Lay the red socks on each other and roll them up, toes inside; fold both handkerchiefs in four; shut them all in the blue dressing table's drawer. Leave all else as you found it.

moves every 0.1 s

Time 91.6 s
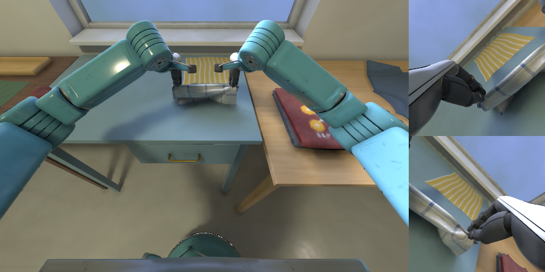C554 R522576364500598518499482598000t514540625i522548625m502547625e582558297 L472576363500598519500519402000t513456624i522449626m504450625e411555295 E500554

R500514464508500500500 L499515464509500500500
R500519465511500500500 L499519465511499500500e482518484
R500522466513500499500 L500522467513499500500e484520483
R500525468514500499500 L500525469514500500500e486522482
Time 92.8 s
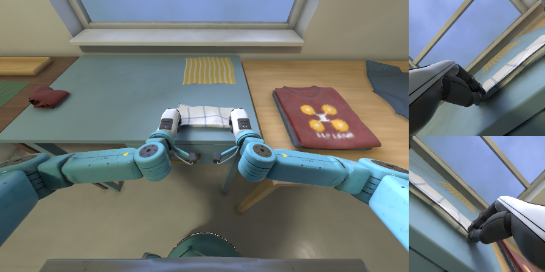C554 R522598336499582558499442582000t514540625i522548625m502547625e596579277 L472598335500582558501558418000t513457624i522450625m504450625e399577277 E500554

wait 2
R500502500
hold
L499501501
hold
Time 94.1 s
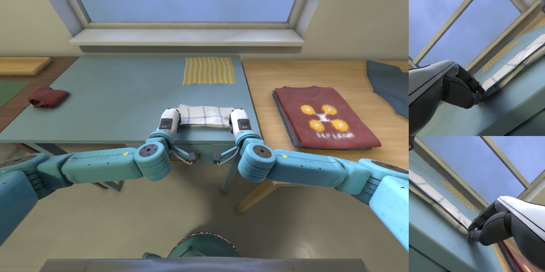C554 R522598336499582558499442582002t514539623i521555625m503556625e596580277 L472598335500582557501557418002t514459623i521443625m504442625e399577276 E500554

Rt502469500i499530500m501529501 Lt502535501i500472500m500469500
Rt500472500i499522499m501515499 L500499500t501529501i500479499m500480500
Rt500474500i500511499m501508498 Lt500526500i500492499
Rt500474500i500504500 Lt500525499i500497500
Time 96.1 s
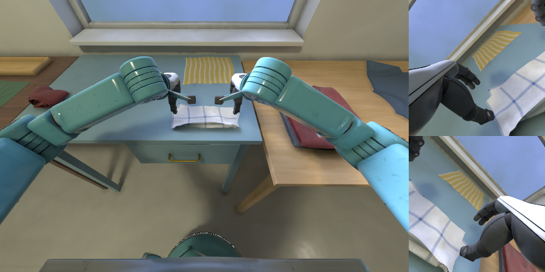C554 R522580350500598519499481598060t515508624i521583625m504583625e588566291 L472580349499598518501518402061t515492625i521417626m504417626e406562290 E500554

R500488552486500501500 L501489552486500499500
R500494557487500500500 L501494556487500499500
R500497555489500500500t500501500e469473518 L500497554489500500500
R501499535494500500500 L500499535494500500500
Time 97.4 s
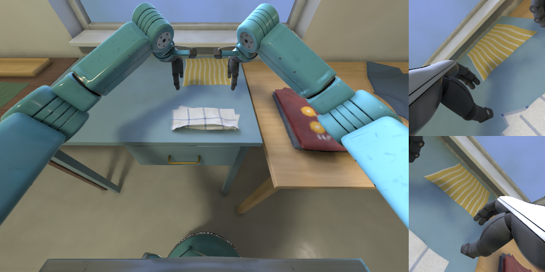C554 R522577372500600500499500600058t515511625i521583625m504583625e574553301 L472577372500600500501500400058t515490625i521417626m504417626e421551300 E500554

B547495499
B555494499
L500501501 B558494498
B558495498
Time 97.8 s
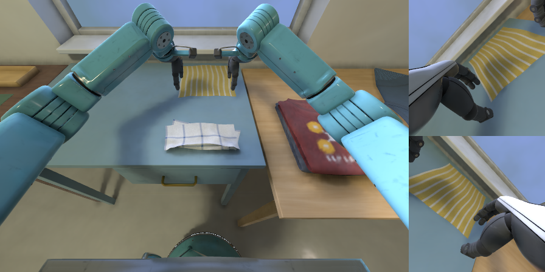C554 R522578372500600500499500600058t515511625i521583625m504583625e573553301 L472578372500600500501500400058t515490625i521417626m504417626e421551299 E500554

B554495499
B545495499
B534496499
B520498499
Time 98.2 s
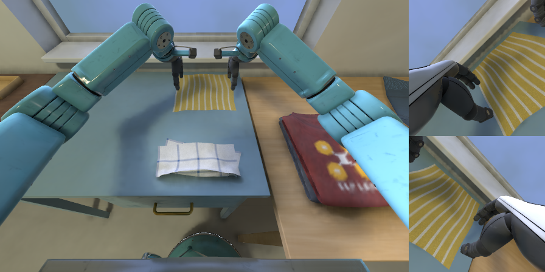C554 R522578372500600500499500600058t515511625i521583625m504583625e573553300 L472578371500600500501500400058t515490625i521417626m504417626e421551298 E500554

hold
hold
hold
hold
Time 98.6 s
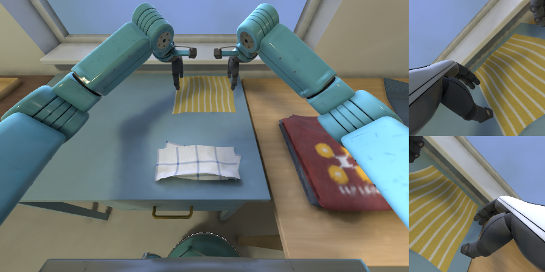C554 R522578372500600500499500600058t515511625i521583625m504583625e573553301 L472578372500600500501500400058t515490625i521417626m504417626e421551299 E500554

hold
hold
R500509511500499500500 L499510510500499500500
R500520523499498500500 L497521520499498500500
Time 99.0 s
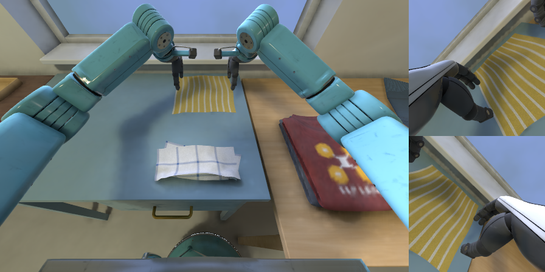C554 R522579374500600500499500600058t515511625i521583625m504583625e573554301 L472579373500600500501500400058t515490625i521417626m504417626e422551299 E500554

R500528529499498500500 L497529525499498500500
R500529528499498500500 L497530525499498500500
R499532523 L498532519500498500500
R499533517 L499533514
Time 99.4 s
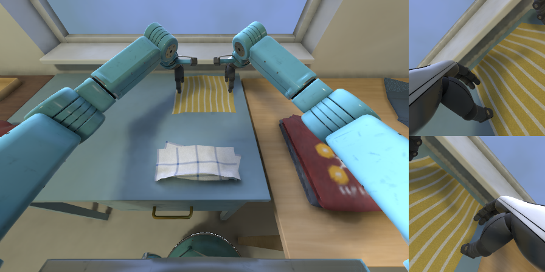C554 R522591384500600498496502600058t515511625i521583625m504583625e564554302 L470591382500600498504498400058t515490625i521417626m504417626e429553300 E500554

R500531510501499500500 L500530509
R500524506 L500522505
R500514502 L500513502
R500507500 Lm501499500
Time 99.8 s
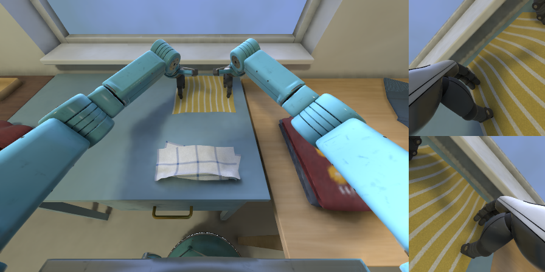C554 R522600388500600499495501600057t515511625i521583625m504582625e560556302 L470600386500600499504499400058t515490625i521417626m503417625e432556300 E500554

hold
Ri501501500
Rm501502501
R500507499t500505500i501495500m500496501 L500507499t500496500i500505500m500504501
R500507498i500495500 L500507498
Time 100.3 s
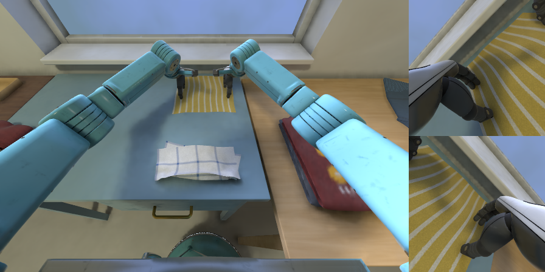C554 R522600388500600500495500600057t515510624i521582625m504582625e561557302 L470600386500600500504500400057t515490625i521418625m504418625e432556300 E500554

R500507497m500495500 L500507497t500496500m500505501
R501507496t500505500i500495500m500495500 L499507496t500496500i500505500m500505500
R501507496i500495500m500495500 L499507496t500496500i500505500m500505500
R501507496t500504500m500496500 L499507495t500496500i500505500m500505500
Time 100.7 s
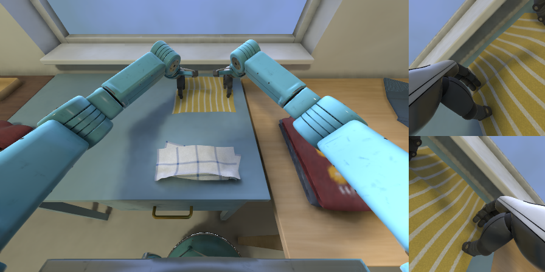C554 R522600387500600500495500600046t515515624i521577625m504576625e562557301 L471600385500600500504500400048t515485625i521422625m504423625e431557299 E500554

R501507496t500504500i500495500m500496500 L499507495t500496500i500505500m500504500
R501507496t501504500i500495500m500496500 L499507495t500496500i500505500m500504500
R501507496t501504500i500495500m500496500 L499507496t500496500i500505500m500504500
R501507496t500504500i500495500m500496500 L499507496t500496500i500505500m500504500
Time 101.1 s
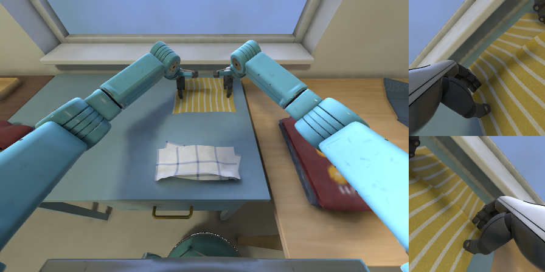C554 R522600386500600500495500600038t515520624i521574626m504572625e563558301 L471600383501600500504500400038t515480624i521426626m504428625e430558299 E500554

R501507495t500504500i500494500m500496500 L499507496t500496500i500506500m500504501
R501507495t500504500m500496500 L499507495t500496500m500504501
R501507496t500504500i500494499m500496500 L499507495t500495500i500506500m500505500
R501507496t500504500i500493499m500496500 L500507495t500495500i500506500m500505500
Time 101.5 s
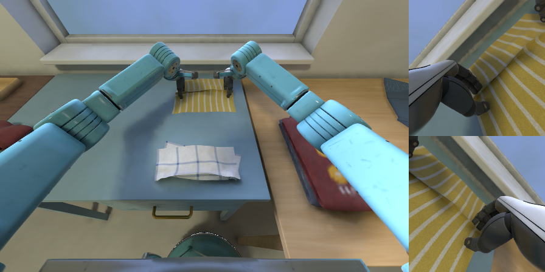C554 R522599384500600500495500600029t515524624i521571626m504567625e565559301 L471599382501600500504500400029t515475624i521431626m504433625e428559299 E500554

R501507495t500504500i500494500m500496500 L500507495t500496500i500506500m500505500
R501506496t500503500i500496500m500496500 L499507495t500495500i500506500m500505500
R501506496t500503500i500496500m500496500 L499507496t500495500i500506500m500505500
R500507496t500503500i500494500m500496500 L499507496i500507500m500505500
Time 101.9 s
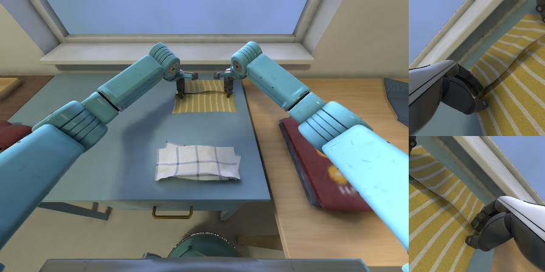C554 R522599383500600500495500600020t515529624i521566625m504562625e566560300 L471599381501600500504500400017t515470625i521436626m504439625e427559298 E500554

R500507495t500503500m500496500 L500507495t500495500i500507500m500505500
R500507495t500503500i500494500m500496500 L500507495t500495500i500507499m500505500
R500507495t500504500i500493499m500496500 L500507495t500495500i500507499m500505500
R500507495i500493499m500495500 L500507495t500495500i500507500m500505500
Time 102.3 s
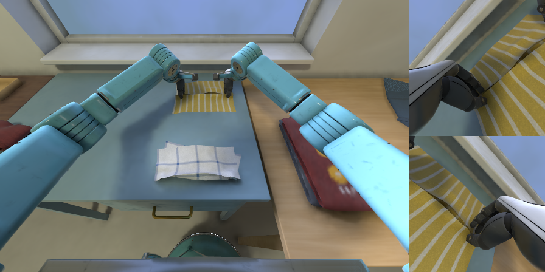C554 R522599382500600500495500600011t515533624i521561626m504558625e567561300 L471599379501600500504500400005t515464624i521444625m504445625e426560298 E500554

Rt500504500i500493499m500495500 Lt500495500i500505500m500505500
Rt500503500i500495500m500496500 L500507497t500495500i500506499m500505500
R500506499t500503500i500496500m500496500 L501507498t500494500i500502499m500506500
Rt500503500i500495500m500496500 Lt500492498i500506498m500502499
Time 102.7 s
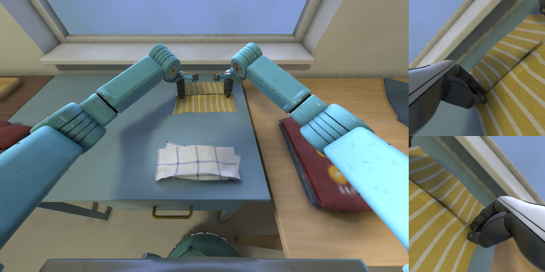C554 R521600381500600500495500600002t515536624i521555626m504552625e567561300 L471599379500600500504500400000t515462626i521447626m504449626e426560298 E500554

R499504499t500504500i500494499m500495500 L501505499t502480492i499515494m500506496
R499500499t500505500i500494499m500495500 L501501499t503469485i498522490m501510494
R498495499t500506500i500494499 L502495499t504466483i496524489m501511494e499494502
R499490499t501504499i500498499m500498499 L502490499
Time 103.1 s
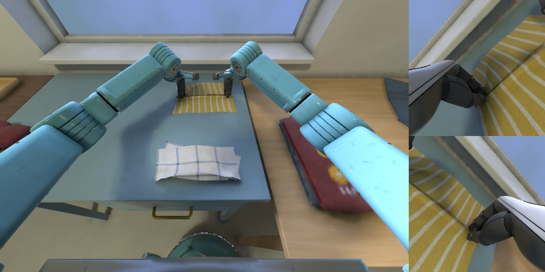C554 R521599380500600499495501600000t515537625i521551626m504549626e567560299 L472599378500600498504498400000t515460625i521449626m504451625e426559298 E500554

R499484500t502516495i499490497m501494497 L501485499t504468484
R500482500t503527489i498483493m501490495e502488503 L500482500
R500481500t504533484i497478490m501488494 L499480501t504467484m502510495
R500479500i497478489 L500479500
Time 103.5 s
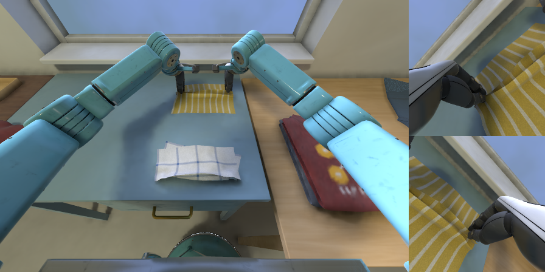C554 R521592380500600499495501600000t515539625i520550625m503546625e568556301 L472592378500600499504498400000t514459624i522450625m503452624e426556299 E500554

R499484500t504533484 L500483500i496522489
R500492500m500490493 L500492500
R500499500
hold
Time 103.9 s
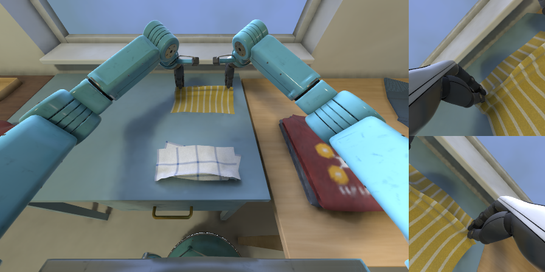C554 R521587380501600499496501600000t516540625i522549625m505546625e567554301 L472587378500600499504498400000t514458624i522451625m502452624e426553299 E500554

Rt503532484m500490494
hold
hold
R500500500m501493496 L500500499
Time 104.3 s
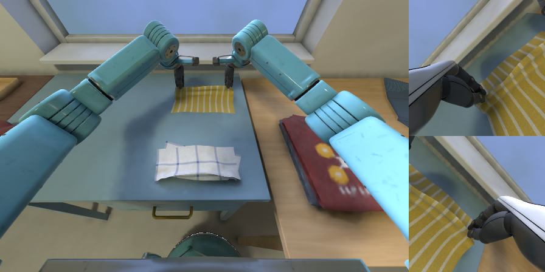C554 R521587380500600499495501600000t517541625i522551626m504543623e567554301 L472587378500600499504498400000t514458624i522451625m502452624e426553299 E500554

hold
L500501499
hold
hold
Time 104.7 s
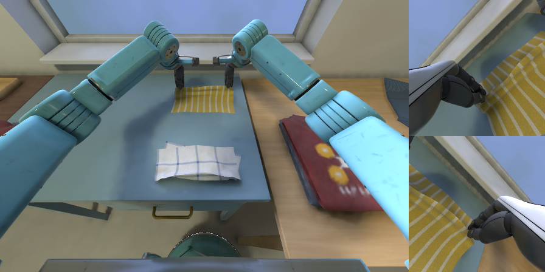C554 R521587380500600499495501600000t517541625i522551626m504543623e567554301 L472587378500600498504498400000t514458624i522451625m502452624e426554299 E500554

hold
R500489496501501500500 L500488497501500500500
R500477493502501500500 L500476495502501500500
R500467490504501500500 L499467493503501500500
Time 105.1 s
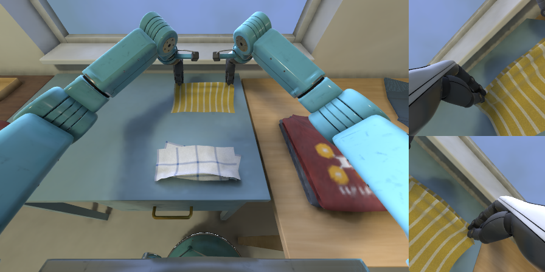C554 R521581379500600501496499600000t517541625i522551626m504543623e569553302 L472581376500600501504501400000t513458624i522452625m502452625e425552299 E500554

R500464489504501500500 L499465491504501500500t506468484
R500460488504502500500 L500460491504502500500
R500459488504502500500 L500460490504502500500e492482502
R500473492 L499473493503501501500
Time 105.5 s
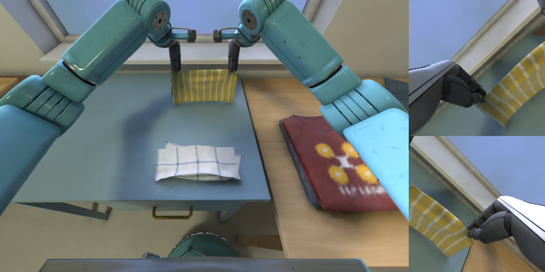C554 R521565374500600507498493600000t517541625i522551626m504543623e572549302 L472565373500600507502507400000t513458624i522452625m502452625e421547300 E500554

R500491497
hold
L500501501
hold
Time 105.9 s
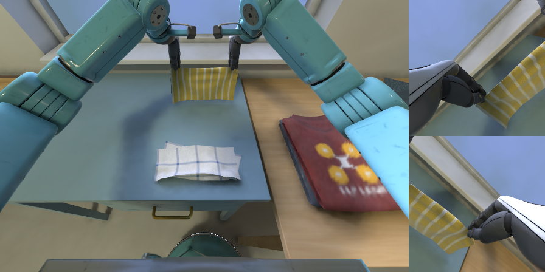C554 R521564374500600507498493600000t517541625i522551626m504543623e572548302 L472564372500600507501507400000t513458624i522452625m502452625e421545300 E500554

hold
hold
hold
hold
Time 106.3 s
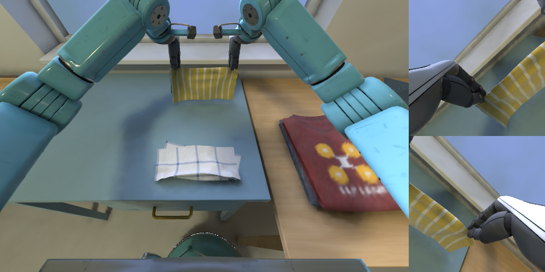C554 R521564374500600507498493600000t517541625i522551626m504543623e572548302 L472564372500600507501507400000t513458624i522452625m502452625e421545300 E500554

hold
hold
hold
hold
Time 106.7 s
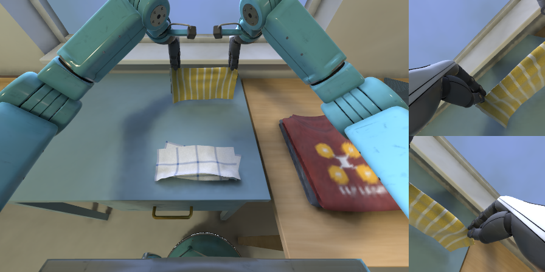C554 R521564374500600507498493600000t517541625i522551626m504543623e572548302 L472564372500600507501507400000t513458624i522452625m502452625e421545300 E500554

hold
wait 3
B498502500
B494508500
B489516500
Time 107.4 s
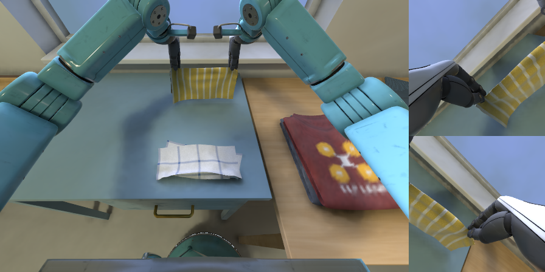C554 R521564374500600507498493600000t517541625i522551626m504543623e572548303 L472564372499600507501507400000t513458624i522452625m502452625e421545300 E500554

B484524500
B479531500
B474538501
R499499499 B470544501
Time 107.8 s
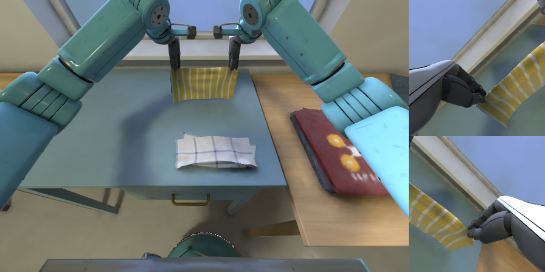C554 R521564374500600507498493600000t517541625i522551626m504543623e574548304 L472564372499600507501507400000t513458624i522452625m502452625e423545302 E500554

B467549500
B465553500
B464555501
B463556501
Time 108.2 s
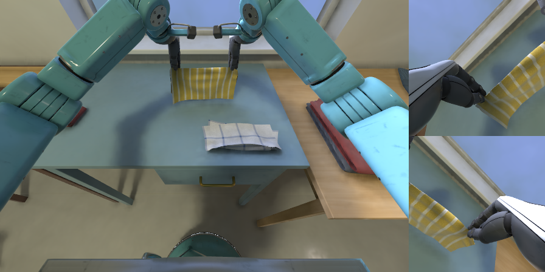C554 R521564373500600507498493600000t517541625i522551626m504543623e575548304 L472564372500600507501507400000t513458624i522452625m502452625e424545302 E500554

B462555500
B463554500
B465551501
B468548501
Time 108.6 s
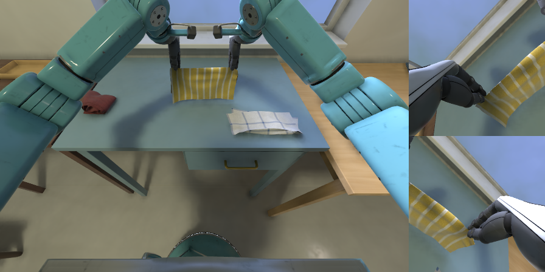C554 R521564374500600507498493600000t517541625i522551626m504543623e575548304 L472564373500600507501507400000t512458624i522452625m502452625e424545302 E500554

B471543500
B475537500
B480530500
B485523500
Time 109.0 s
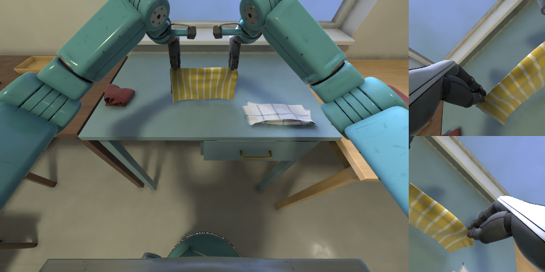C554 R521564374500600507498493600000t517541625i522551626m504543623e573548303 L472564373500600507501507400000t512458624i522452625m502452625e422545301 E500554

B490515500
B496507500
hold
hold
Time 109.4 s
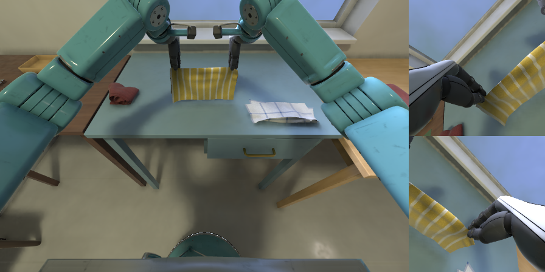C554 R521564373500600507498493600000t517541625i522551626m504543623e572548302 L472564372500600507501507400000t512458624i522452625m502452625e421545300 E500554

hold
hold
hold
hold
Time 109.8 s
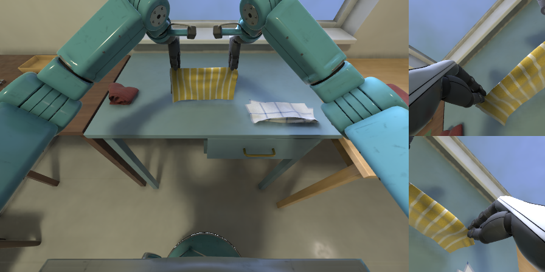C554 R521564373500600507498493600000t517541625i522551626m504543623e572548302 L472564372500600507501507400000t512458624i522452625m502452625e421545300 E500554

hold
hold
hold
hold
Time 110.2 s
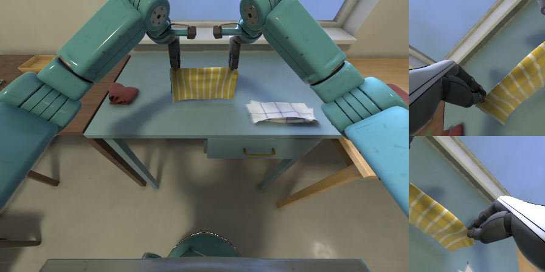C554 R521564373500600507498493600000t517541625i522551626m504543623e572548302 L472564372500600507501507400000t512458624i522452625m502452625e421545300 E500554

hold
hold
hold
hold
hold
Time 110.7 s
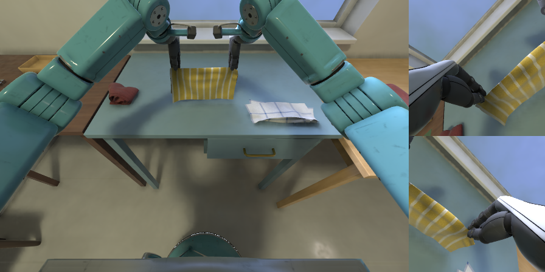C554 R521564373500600507498493600000t517541625i522551626m504543623e572548302 L472564372500600507501507400000t512458624i522452625m502452625e421545300 E500554

hold
R504506512502500500500 L504505512502500500500
R509511524503500500500 L509511524503500500500
R512516530504500500500 L512515531504500500500
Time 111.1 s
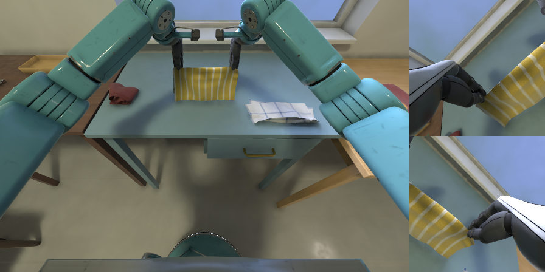C554 R523567380500600509498491600000t517541625i522551626m504543623e571548302 L474567379500600509501509400000t512458624i522452625m502452625e424545301 E500554

R511516527505500500500 L511515528505500500500
R508517511504500500500 L508517512
R504518492503500501500 L505519494503500500500
R502514477 L502514479
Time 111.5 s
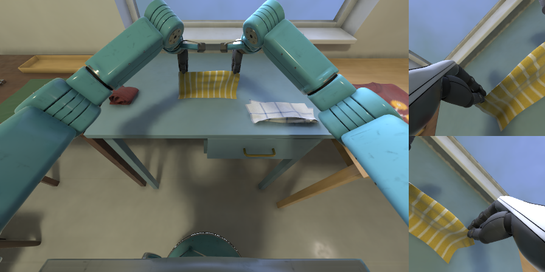C554 R526574382500599514499486599000t517541625i522551626m504543623e573552301 L477574382499599514501514401000t512458624i522452625m502452625e428548301 E500554

R501508470502500500500 L501508471502500499500
R500506467503500500500 L500506467503500499500
R500508465504500500500e522515488 L499508465505500500500e476514491
R500511464506500500500e523516486 L500511464506500500500
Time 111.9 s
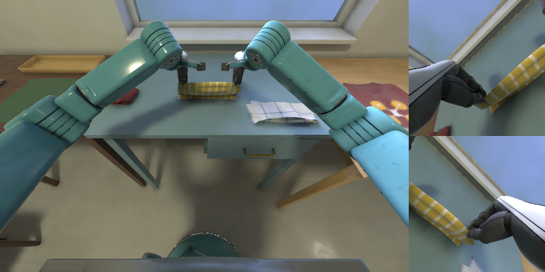C554 R526577369499598520499480598000t517541625i522551626m504543623e582560296 L477577368500598520501520402000t512458624i522452625m502452625e419555297 E500554

R500513464508501500500e521519483 L500514464508500500500
R500518466511501499500e520522480 L500518465511500501500
R500522467513500499500 L500521467513500501500
R500525469514500500500 L500525469513500500500
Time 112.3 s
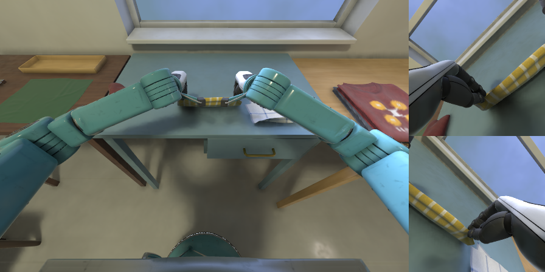C554 R526585355500593536499464593000t517541624i522551626m504543623e591569288 L477585355499593536501536407000t512458624i522453625m502452625e411564291 E500554

R500525471513500500500 L500526471513500500500
R499525474513500500500 L500525474513500500500
R499524477512500500500 L500524477512500500500
R500523481510500500500 L500522481510500500500
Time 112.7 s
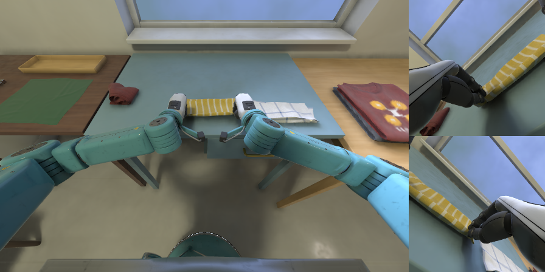C554 R526594345499585552499448585000t517542624i522551626m504543623e596578278 L477594345499585552501552415000t512458624i522453625m502452625e407574283 E500554

R500519485508500500500 L500518484509500500500
R500511491505500500500 L500511491
hold
hold
